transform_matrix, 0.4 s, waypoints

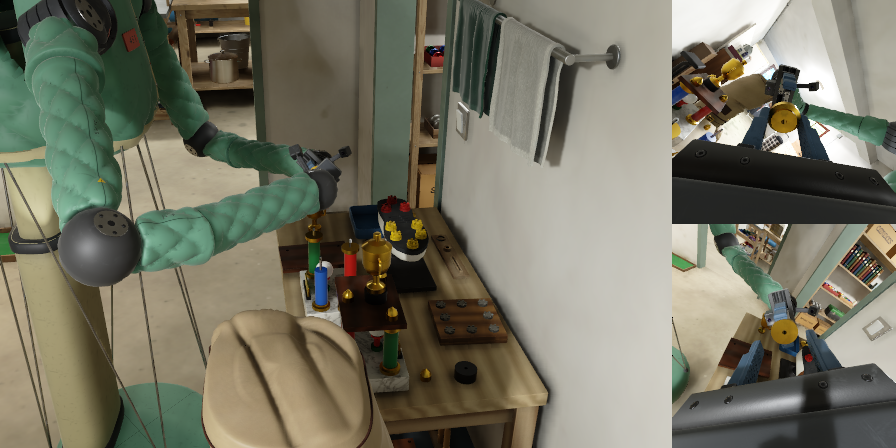R 568 -149 332, 2 96 -29, 72 18 67, 60. L 570 -95 315, -2 -96 29, -70 22 68, 40. Base. Camera 549 -1619 980, 4 88 -46, 100 -4 0
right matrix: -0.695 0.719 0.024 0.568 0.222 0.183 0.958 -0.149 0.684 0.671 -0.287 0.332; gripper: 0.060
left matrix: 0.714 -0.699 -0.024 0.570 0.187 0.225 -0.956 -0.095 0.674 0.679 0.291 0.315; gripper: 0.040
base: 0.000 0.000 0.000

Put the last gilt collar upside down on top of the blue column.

right matrix: -0.700 0.713 0.026 0.570 0.222 0.183 0.958 -0.108 0.678 0.677 -0.287 0.320
left matrix: 0.714 -0.699 -0.024 0.570 0.187 0.224 -0.956 -0.094 0.674 0.679 0.291 0.316; gripper: 0.001
